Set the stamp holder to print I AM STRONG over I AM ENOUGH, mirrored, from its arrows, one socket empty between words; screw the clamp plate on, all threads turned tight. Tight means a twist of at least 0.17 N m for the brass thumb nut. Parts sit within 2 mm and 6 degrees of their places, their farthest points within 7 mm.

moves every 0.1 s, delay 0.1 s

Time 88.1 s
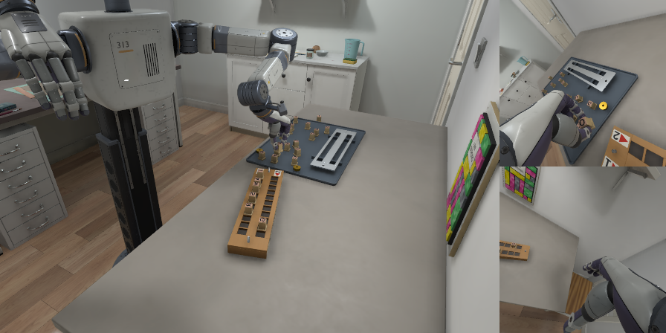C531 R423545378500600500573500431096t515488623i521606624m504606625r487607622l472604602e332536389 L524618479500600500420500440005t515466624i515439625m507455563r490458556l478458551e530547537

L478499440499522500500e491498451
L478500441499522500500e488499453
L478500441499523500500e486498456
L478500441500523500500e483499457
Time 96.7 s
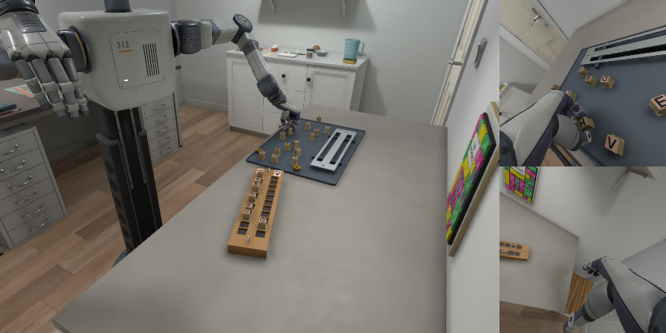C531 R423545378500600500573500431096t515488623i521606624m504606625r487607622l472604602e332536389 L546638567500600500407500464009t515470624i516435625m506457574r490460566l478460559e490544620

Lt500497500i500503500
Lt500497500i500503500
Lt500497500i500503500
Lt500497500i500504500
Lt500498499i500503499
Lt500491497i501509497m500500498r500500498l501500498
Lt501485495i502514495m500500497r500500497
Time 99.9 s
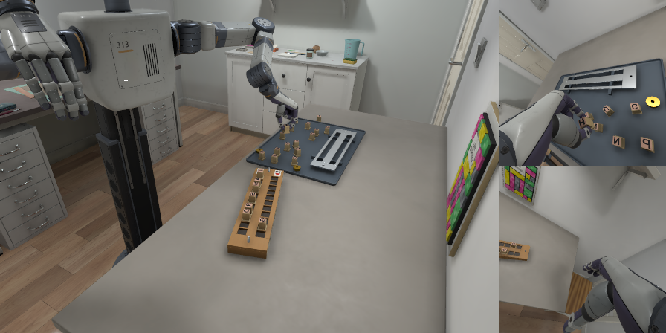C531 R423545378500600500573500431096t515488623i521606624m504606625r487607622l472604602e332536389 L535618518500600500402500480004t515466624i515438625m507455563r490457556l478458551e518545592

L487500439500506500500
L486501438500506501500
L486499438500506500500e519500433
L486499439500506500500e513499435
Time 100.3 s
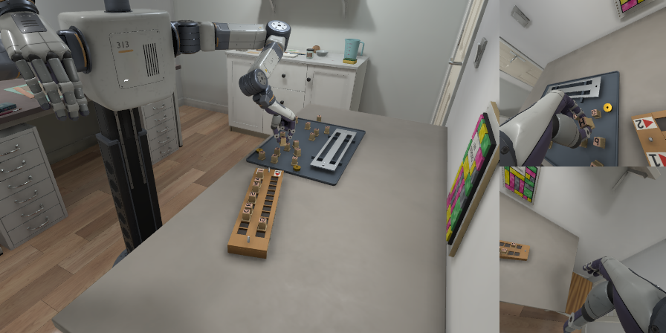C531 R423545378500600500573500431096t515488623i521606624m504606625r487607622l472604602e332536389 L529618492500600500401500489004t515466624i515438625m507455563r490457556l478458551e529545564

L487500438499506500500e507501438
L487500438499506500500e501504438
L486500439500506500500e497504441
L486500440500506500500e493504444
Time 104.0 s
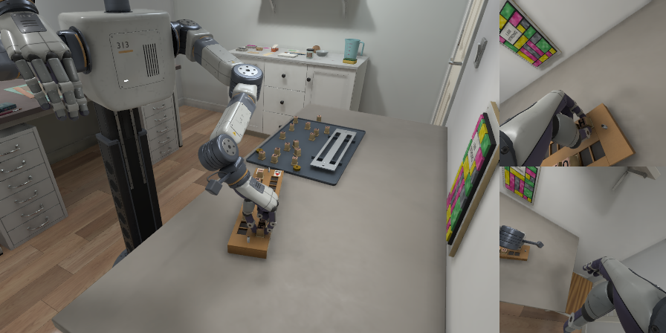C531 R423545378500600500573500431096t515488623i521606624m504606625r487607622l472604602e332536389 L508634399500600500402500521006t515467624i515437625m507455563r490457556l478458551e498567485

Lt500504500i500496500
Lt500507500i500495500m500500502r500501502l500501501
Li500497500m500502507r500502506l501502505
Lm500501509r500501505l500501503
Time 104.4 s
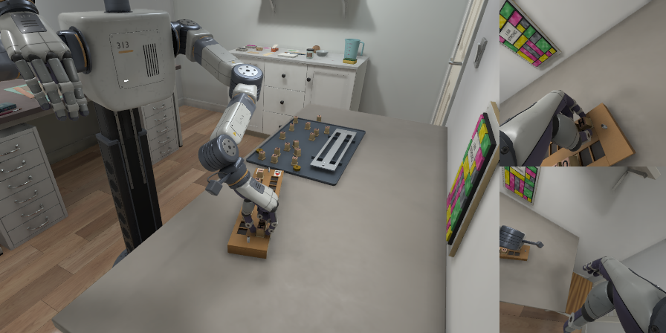C531 R423545378500600500573500431096t515488623i521606624m504606625r487607622l472604602e332536389 L508634399500600500402500521015t515474624i515432625m507456565r490458558l478459553e498567485

L500499500m500501507r500501503l501501505
L500492500m500500502r500500502l501501504
L500482501m500500502r500500502
L502473507500502500500m500500502r500500502l500500502
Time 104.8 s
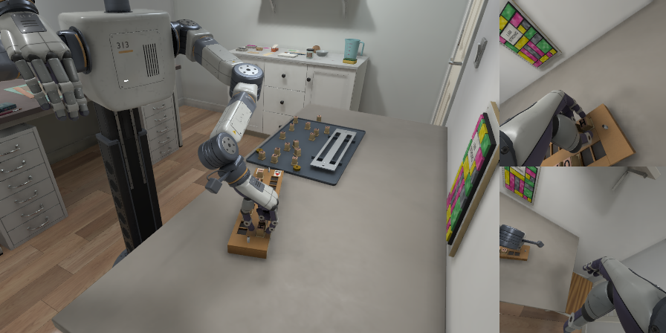C531 R423545378500600500573500431096t515488623i521606624m504606625r487607622l472604602e332536389 L508630399500600500402500521015t515475624i515432625m507457572r490459563l479461558e499565485

L503469515500504500500r500500502
L508474530500506500500m500499502r500500502l500500501
L511484545500509500500e540489545
L514493555500512500500r500501501e541492556
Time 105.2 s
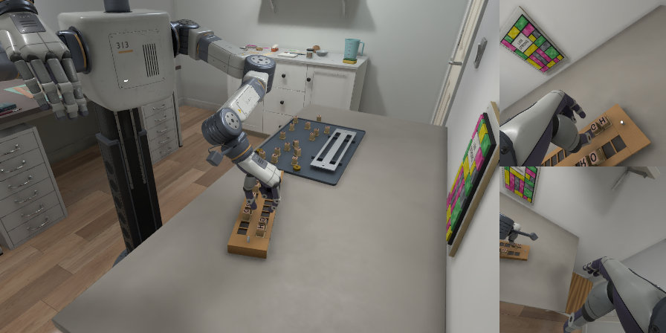C531 R423545378500600500573500431096t515488623i521606624m504606625r487607622l472604602e332536389 L511620411501600499405501530016t515475624i515432625m507456574r490459565l478461559e513560498

L515498561501513501500r500501501e537495563
L515501563501514501500e532494568
L515501563501514500500e526492571
L515500562500514500500e519491573
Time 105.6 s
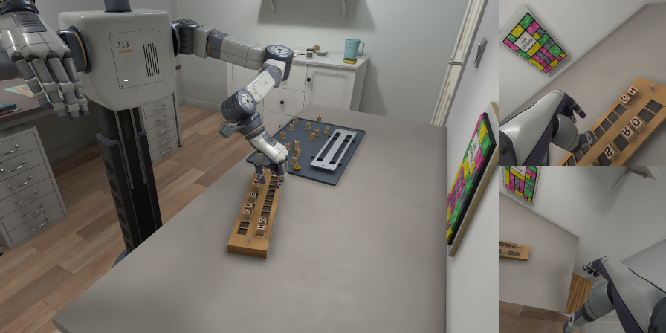C531 R423545378500600500573500431096t515488623i521606624m504606625r487607622l472604602e332536389 L518619437501600500412501548016t515475624i515432625m507456574r490460566l478461559e527557526

L514501562500513501500
L515501563501513501500
L515500562501514500500
L515500561500514500500
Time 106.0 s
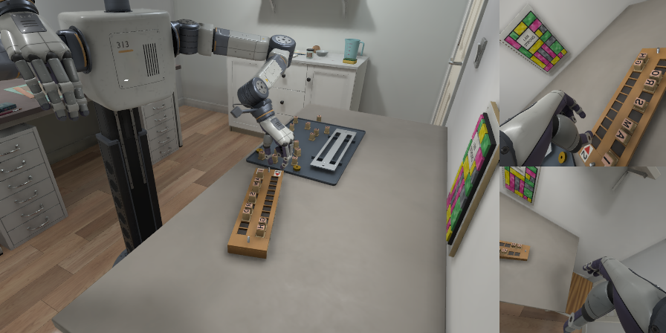C531 R423545378500600500573500431096t515488623i521606624m504606625r487607622l472604602e332536389 L524619464500600500424500565016t515475624i515432625m507456574r490460566l478461559e529554559

L515501562500513501500e482485575
L515501562500513501500e475482573
L515499561500513500500
L515500562501513500500
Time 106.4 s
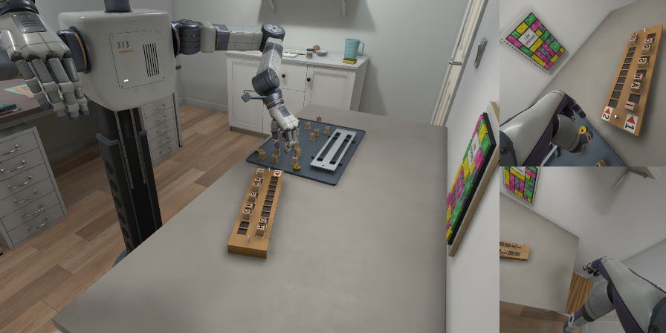C531 R423545378500600500573500431096t515488623i521606624m504606625r487607622l472604602e332536389 L530619490500600500438500579016t515475624i515432625m507456574r490460566l478461559e519548590

L515500562501514500500
L515500562500514500500
L515500560500513500500
L515500559500513500500
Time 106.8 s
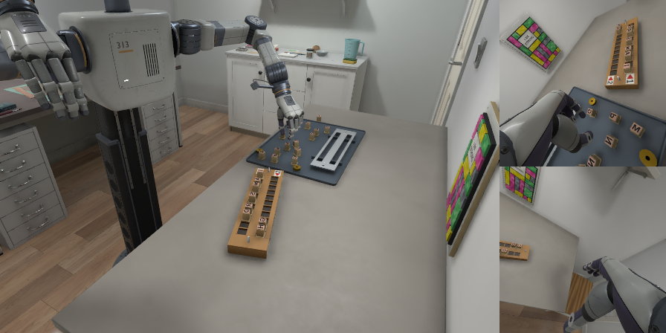C531 R423545378500600500573500431096t515488623i521606624m504606625r487607622l472604602e332536389 L537619516500600500455500589016t515475624i515432625m507456574r490460566l478461559e501543612

L514501558500513500500
L514500557500513500500e470497521
L514500559501514500500e472503517
L515500561500514500500e477505513
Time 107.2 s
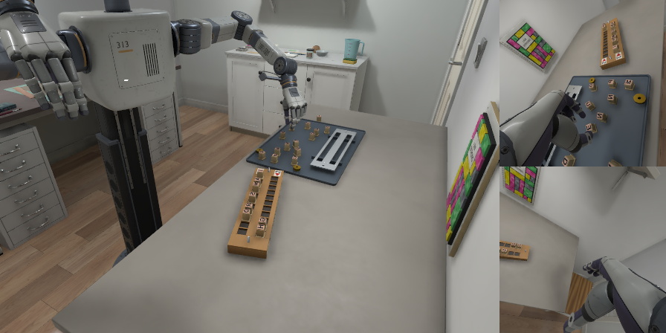C531 R423545378500600500573500431096t515488623i521606624m504606625r487607622l472604602e332536389 L543619542500600500472500596016t515475624i515432625m507456574r490460566l478461559e487541621

L514501561500514500500e482506510
L515500562500515500500e487508505
L515500561500515500500
L515500562501514500500
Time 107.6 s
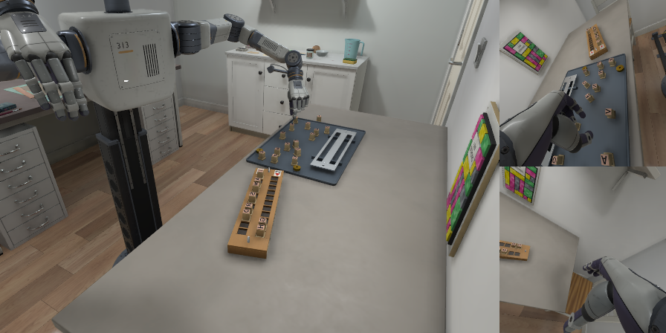C531 R423545378500600500573500431096t515488623i521606624m504606625r487607622l472604602e332536389 L549619568500600499492501600016t515475624i515432625m507456574r490460566l478461559e481544624

L515501561501514500500
L514504557501513500500
L512510550501512500500
L510517538501509500500
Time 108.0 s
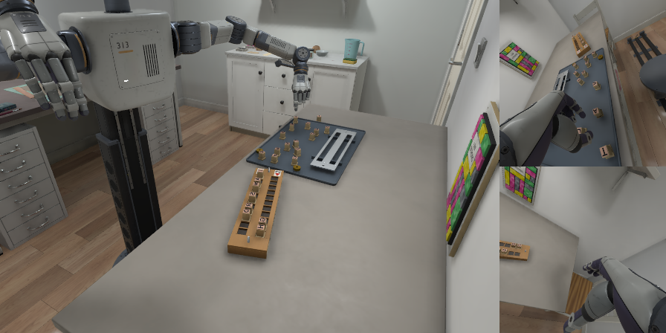C531 R423545378500600500573500431096t515488623i521606624m504606625r487607622l472604602e332536389 L555621592500600499511501599016t515475624i515432625m507456574r490460566l478461559e486546622

L506523522501505500500
L503522510501502500500
L501515504501501500500
L500508501
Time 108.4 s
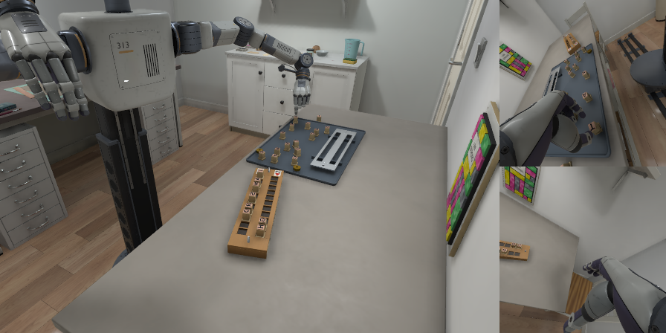C531 R423545378500600500573500431096t515488623i521606624m504606625r487607622l472604602e332536389 L557629599500600500516500599016t515475624i515432625m507456574r490460566l478461559e492547618

hold
hold
hold
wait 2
L500505500
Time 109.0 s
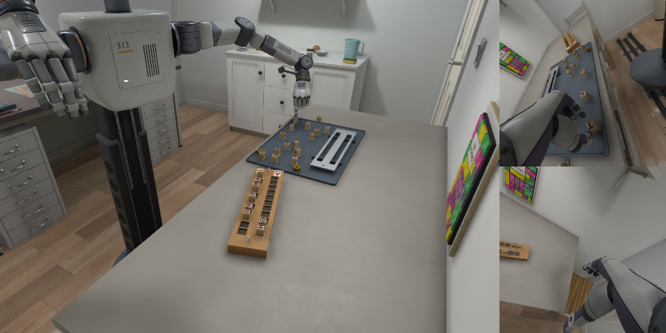C531 R423545378500600500573500431096t515488623i521606624m504606625r487607622l472604602e332536389 L557630599500600500516500599016t515475624i515432625m507456574r490460566l478461559e493547618

L500510499
L500514499
L500515500
L500513500
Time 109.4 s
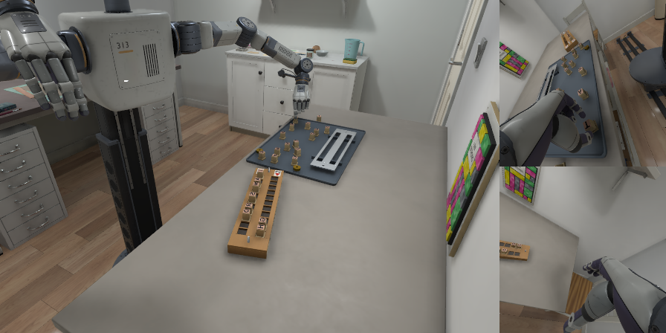C531 R423545378500600500573500431096t515488623i521606624m504606625r487607622l472604602e332536389 L556636599500600500516500599016t515475624i515432625m507456574r490460566l478461559e495547616

L500509500
L500505501
hold
hold
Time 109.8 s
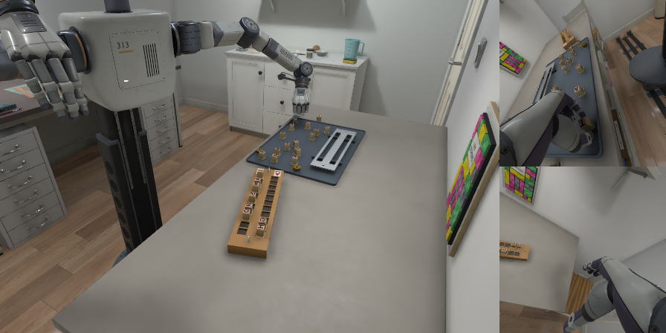C531 R423545378500600500573500431096t515488623i521606624m504606625r487607622l472604602e332536389 L557638599500600500516500599016t515475624i515432625m507456574r490460566l478461559e497547615

Lt500496500i500503500
hold
Li500503500
Lt500497500i500503500
Lt500497500i500503500
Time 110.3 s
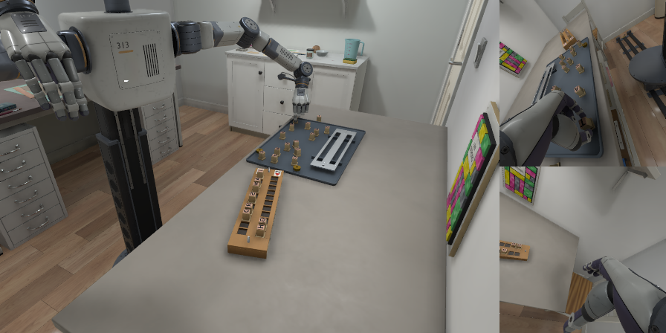C531 R423545378500600500573500431096t515488623i521606624m504606625r487607622l472604602e332536389 L557638599500600500516500599010t515471624i516435625m507456574r490460566l478461559e497547615

Lt500497500i500503500
Lt500497500i500503500
Lt500499500i500501500
Lt500496499i500505499m500500499
Lt501489497i502511497m500500497r500500497l501500497
L500499500t501484495i502516495
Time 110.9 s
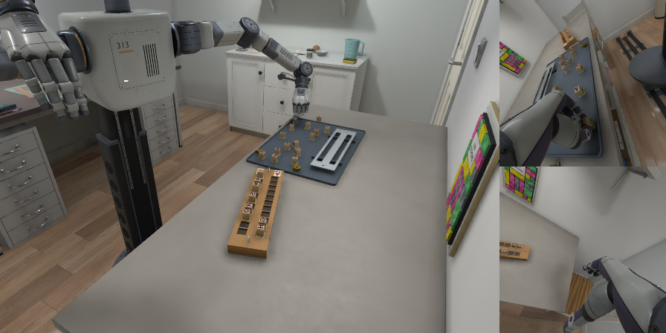C531 R423545378500600500573500431096t515488623i521606624m504606625r487607622l472604602e332536389 L557638599500600500516500599006t515468624i515438625m507456574r490460566l478461559e497547615

L500494499i502514495m500500497r500500497
L500489499t502484495i503516495m500500497r500500497l501500498
L499483500m500500497l501500498
L499481501t502484495m500500497r500500497l500500498
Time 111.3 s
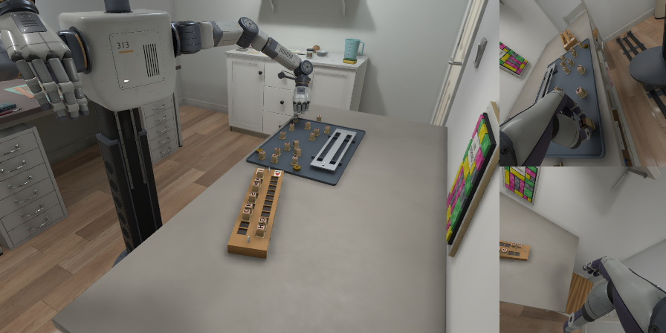C531 R423545378500600500573500431096t515488623i521606624m504606625r487607622l472604602e332536389 L557635598500600500516500599005t515467624i516439625m507456570r490460562l479461556e494547617

L500487500i502515494m500500497r500499497l500500498
L500495500
Lm500500497r500499498l500499498
L501500500
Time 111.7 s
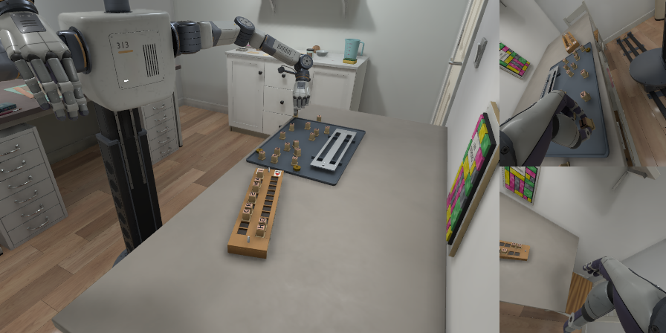C531 R423545378500600500573500431096t515488623i521606624m504606625r487607622l472604602e332536389 L556630599500600500516500599005t515467624i517440625m507456567r490460559l479461553e492546618

Lm500500497r500499498l500499498
hold
hold
L500489498m500499499r499498499l500499499
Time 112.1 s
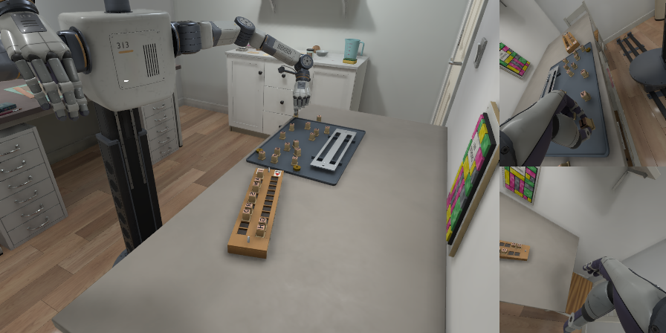C531 R423545378500600500573500431096t515488623i521606624m504606625r487607622l472604602e332536389 L557630599500600500516500599005t515467624i517440625m507456563r490459557l478459551e493546618

L499479496500499500500
L495474487500496500500
L491474475500493500500
L487482459500489500500e474499513
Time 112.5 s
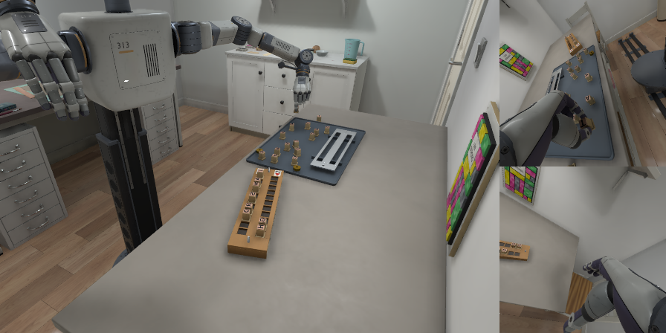C531 R423545378500600500573500431096t515488623i521606624m504606625r487607622l472604602e332536389 L555622594500600500512500599005t515467624i517440625m507455563r490457556l478458551e486545622

L483491447500486500500
L481497440499484500500
L481500438499483500500
L481501438500483500500
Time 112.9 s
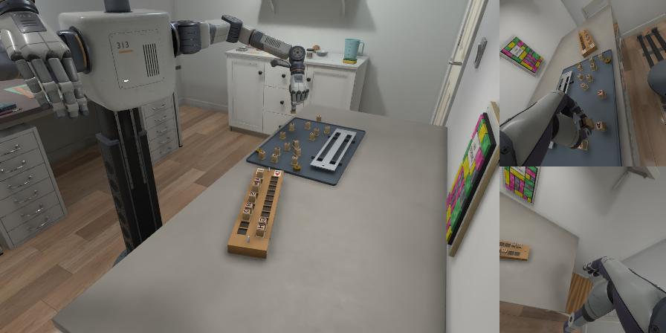C531 R423545378500600500573500431096t515488623i521606624m504606625r487607622l472604602e332536389 L548618572500600500491500600005t515467624i517440625m507455563r490457556l478458551e478543626

L480500437500484500500t503483495
L481500441499485500500
L483500445499485500500e517492492
L483500447499485501500e522498488
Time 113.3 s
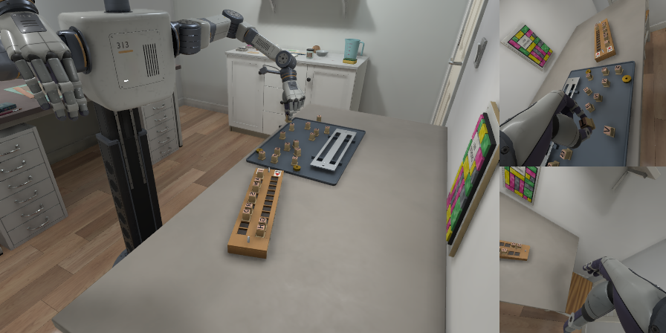C531 R423545378500600500573500431096t515488623i521606624m504606625r487607622l472604602e332536389 L540618546500600501468499595005t516467624i517439625m507455563r490457556l478458551e483538623

L484500449499486501500e525502487
L483501450500486500500e528509484
L484500447500485500500e535512478
L484500444500485500500
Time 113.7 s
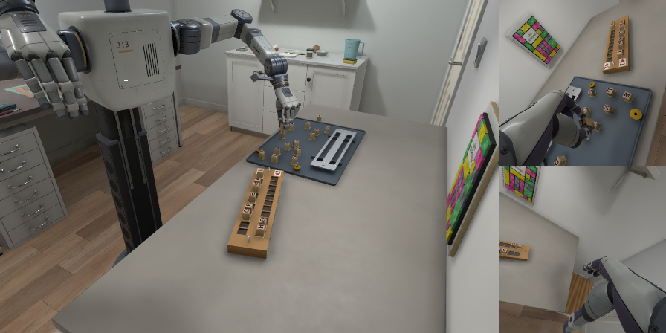C531 R423545378500600500573500431096t515488623i521606624m504606625r487607622l472604602e332536389 L532618524500600501450499587005t516467624i517439625m507455563r490457556l478458551e496541616

L484499441499484499500
L482499440499483499500
L481500438500482500500e552514433
L481500437500483500500e548512421
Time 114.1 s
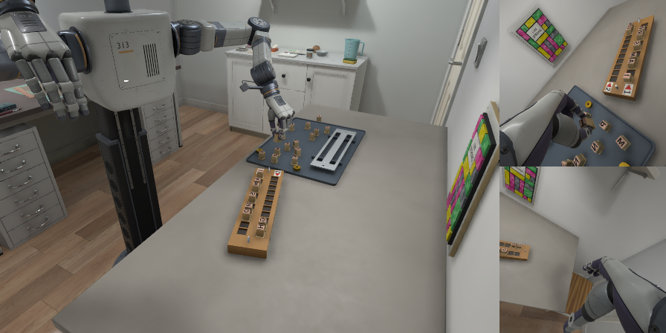C531 R423545378500600500573500431096t515488623i521606624m504606625r487607622l472604602e332536389 L525618499500600500431500573005t516467624i517439625m507455563r490457556l478458551e517548593

L481500437500483500500e539513415
L481500438500483500500e528514412
L480500437500483500500e518513410
L480500437500483499500
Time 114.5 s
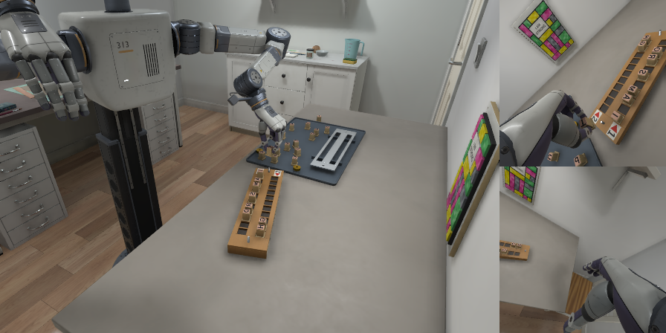C531 R423545378500600500573500431096t515488623i521606624m504606625r487607622l472604602e332536389 L517618472500600500415500553005t516467624i517439625m507455563r490457556l478458551e530553556

L479500438500484500500
L479500438500484500500e489505417
L481502440500484500500e482502423
L482504443500485499500e476507431
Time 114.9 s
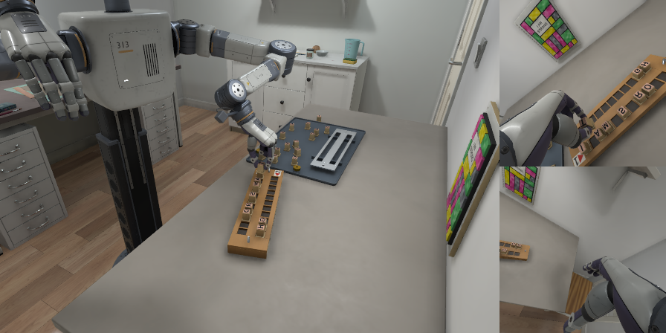C531 R423545378500600500573500431096t515488623i521606624m504606625r487607622l472604602e332536389 L508618446500600500405500531005t516467624i517439625m507455563r490457556l478458551e525556521

L484512455500489500500e476513449
L489520470499493500500e480514466
L495524484499496500500
L499525495
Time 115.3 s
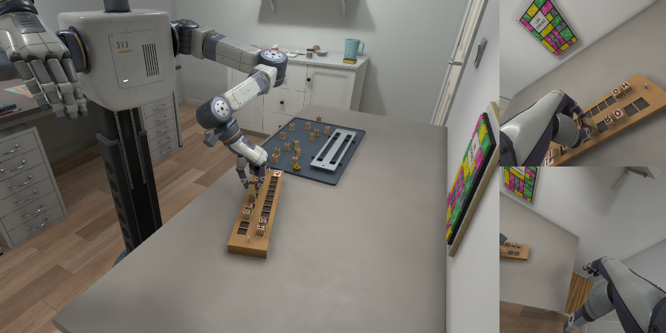C531 R423545378500600500573500431096t515488623i521606624m504606625r487607622l472604602e332536389 L502624429500600500401500516005t516467624i517439625m507455563r490457556l478458551e517562504

L500518499
L500511500
L500504500
hold
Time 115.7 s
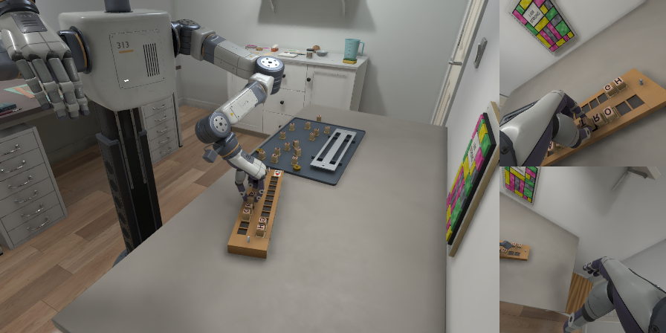C531 R423545378500600500573500431096t515488623i521606624m504606625r487607622l472604602e332536389 L502631428500600500401500516005t516467624i517439625m507455563r490457556l478458551e516565504

hold
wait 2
L500501500
L499504499500502500500
L499506499500503500500
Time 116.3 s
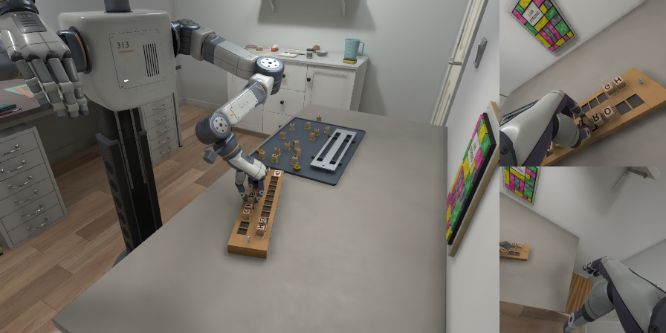C531 R423545378500600500573500431096t515488623i521606624m504606625r487607622l472604602e332536389 L502631428500600500401500516005t516467624i517439625m507455563r490457556l478458551e516566504

L500506500
L500505501
hold
hold
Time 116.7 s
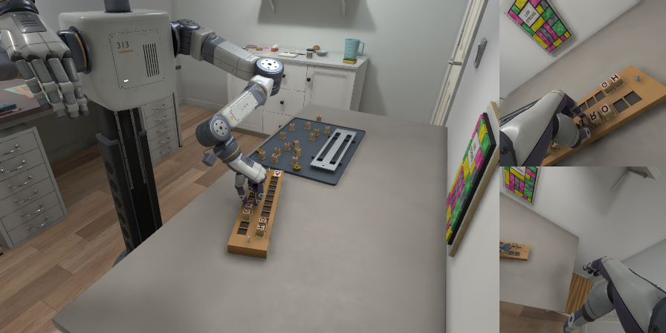C531 R423545378500600500573500431096t515488623i521606624m504606625r487607622l472604602e332536389 L502633428500600500402500519005t516467624i517439625m507455563r490457556l478458551e515566505

Lt502489497i501510497
Lt500498499i500503499
Lt500502500i500499500
Lt500504500i500497500
Lt500507500i500494500m500500501r500501501l500500501
Li499494500m500501505r500502504l500501504
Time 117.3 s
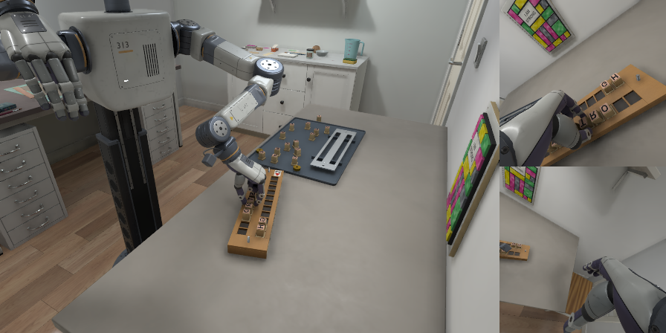C531 R423545378500600500573500431096t515488623i521606624m504606625r487607622l472604602e332536389 L502634428500600500402500519011t516471624i516435625m507455563r490457556l478458551e515567505

Lt499504500i499497500m500502507r500501503l501503504
Li499499500m499502508r500501506l501501504
L500497499m499500506
L500488500m500500502r500500504l500500502
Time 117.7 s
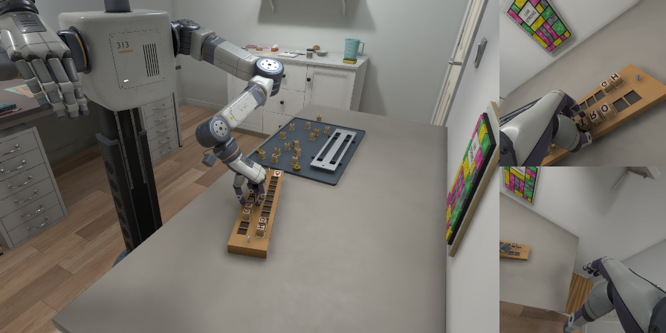C531 R423545378500600500573500431096t515488623i521606624m504606625r487607622l472604602e332536389 L502633428500600500402500519016t515475624i515431625m506457572r490459562l478460556e515566505

L501478502m500500502r500500502l500500502
L504471509m500500502r500500502e510481508
L508471520500501500500l501500502e514481517
L512479534500502500500m500499501r500500502e519485532
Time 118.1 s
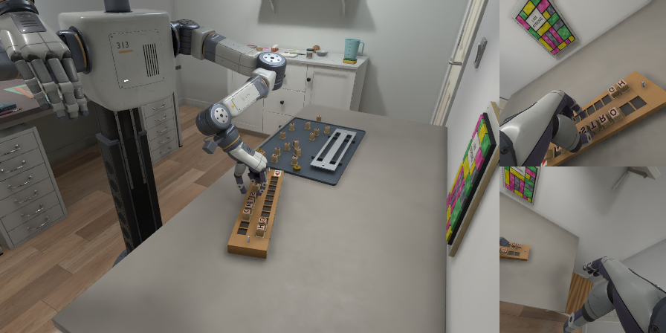C531 R423545378500600500573500431096t515488623i521606624m504606625r487607622l472604602e332536389 L504622432500600500402500519016t515475624i515431625m506457574r490459565l478460558e520560509

L517489547500502500500r500501501
L521495555500503500500l500501501
L522498558501503500500
L521500558501503500500e513490564
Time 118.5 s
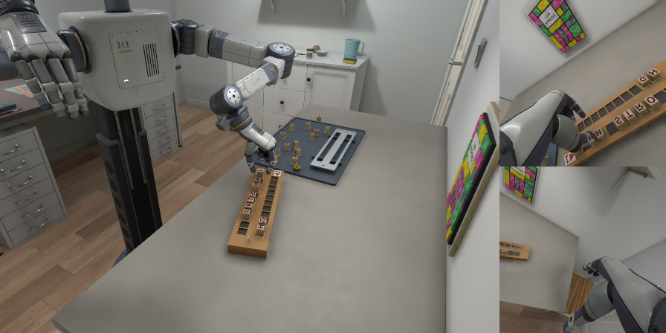C531 R423545378500600500573500431096t515488623i521606624m504606625r487607622l472604602e332536389 L512619454500600500403500523016t515475624i515431625m506457574r490460566l478461559e528557531

L521500559500503500500e507489567
L521500558500503500500e501490570
L521500558501503500500e495490572
L521501558501503500500e488489571
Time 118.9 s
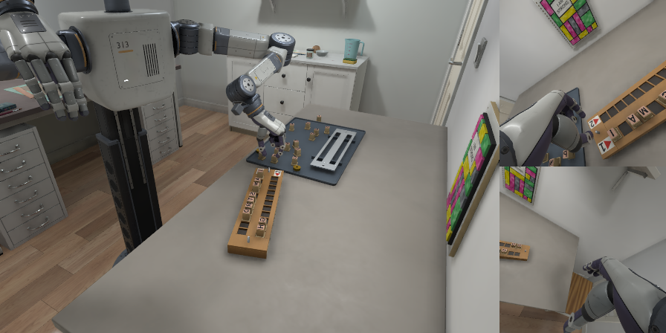C531 R423545378500600500573500431096t515488623i521606624m504606625r487607622l472604602e332536389 L521619479500600500404500527016t515475624i515431625m506457574r490460566l478461560e529553561

L521500558500503500500e480488571
L521500558500503500500
L522500559500503500500
L522501559500502500500
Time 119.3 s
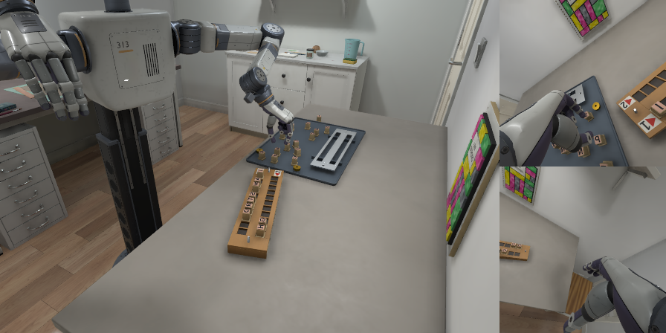C531 R423545378500600500573500431096t515488623i521606624m504606625r487607622l472604602e332536389 L531619504500600500405500532016t515475624i515431625m506457574r490460566l478461560e518548592

L520503556500502500500
L518509549500502500500
L514515537500502500500
L508521522
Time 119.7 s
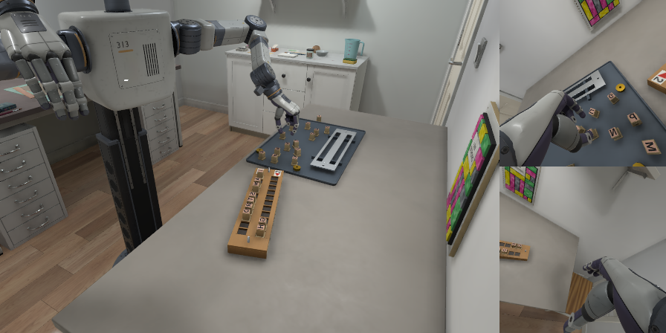C531 R423545378500600500573500431096t515488623i521606624m504606625r487607622l472604602e332536389 L538623525500600500406500535016t515475624i515431625m506457574r490460566l478461560e503543610

L504523510
L502517503
L501509501
L500503500500500500500
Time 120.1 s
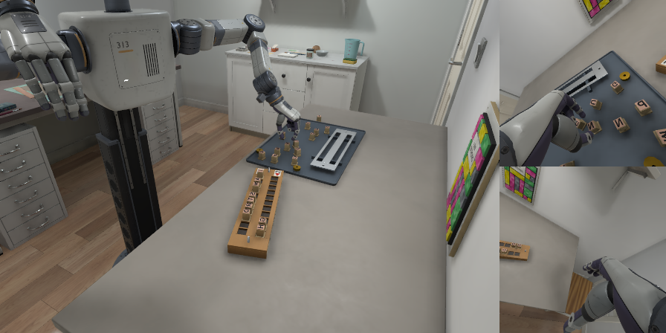C531 R423545378500600500573500431096t515488623i521606624m504606625r487607622l472604602e332536389 L539630527500600500406500535016t515475624i515431625m506457574r490460566l478461560e503544610

hold
hold
hold
hold
L500505499
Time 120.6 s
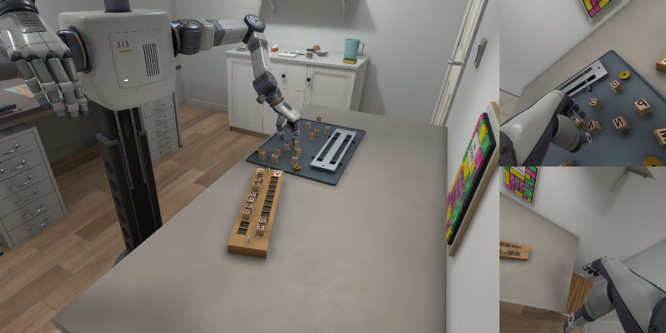C531 R423545378500600500573500431096t515488623i521606624m504606625r487607622l472604602e332536389 L539630527500600500406500535016t515475624i515431625m506457574r490460566l478461560e503544610

L499510499
L499514499
L500515500
L501513500
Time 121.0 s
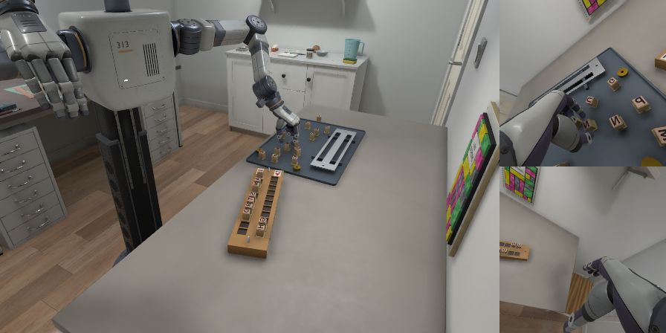C531 R423545378500600500573500431096t515488623i521606624m504606625r487607622l472604602e332536389 L539636527500600500406500535016t515475624i515431625m506457574r490460566l478461560e506545607

L500509500
L500505501
hold
L500500500
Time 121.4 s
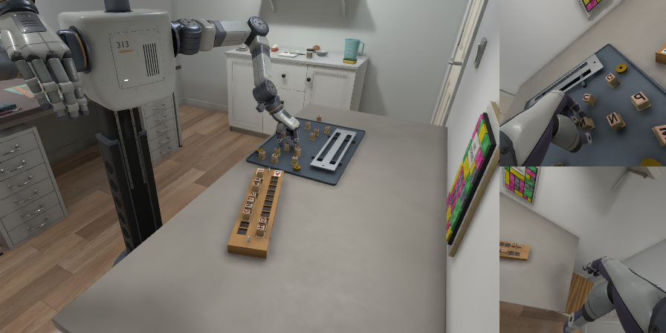C531 R423545378500600500573500431096t515488623i521606624m504606625r487607622l472604602e332536389 L539638527500600500406500535016t515475624i515431625m506457574r490460566l478461560e507546606

Lt500495500i500505500
hold
Li500505500
Lt500496500i500505500
Lt500496500i500505500
